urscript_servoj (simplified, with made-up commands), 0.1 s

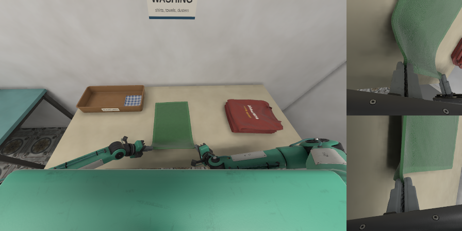R joints 43 50 -110 123 -25 -62 4, 385 -149 885, 69 28 -67, 62 26 74, 2. L joints 6 55 -55 117 54 -28 71, 376 145 883, 28 -68 -68, 36 -58 73, 2. Torso joints 827. Base. Head 0 55. Camera 126 1 1607, 57 0 -82, 0 -100 0
right: servoj([0.7420, 0.8681, -1.9276, 2.1517, -0.4313, -1.0759, 0.0774])
right: rq_move(249)
left: servoj([0.1083, 0.9588, -0.9673, 2.0357, 0.9457, -0.4823, 1.2371])
left: rq_move(249)
set_torso([0.827])
set_base([0.000, 0.000, 0.0000])
set_head([0.0013, 0.9579])

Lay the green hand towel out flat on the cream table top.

right: servoj([0.6982, 0.8639, -1.9368, 2.1333, -0.4878, -1.0769, 0.0983])
right: rq_move(254)
left: servoj([0.0705, 0.9577, -0.9781, 2.0269, 0.9066, -0.4488, 1.2147])
left: rq_move(253)
set_base([0.000, 0.000, 0.0001])
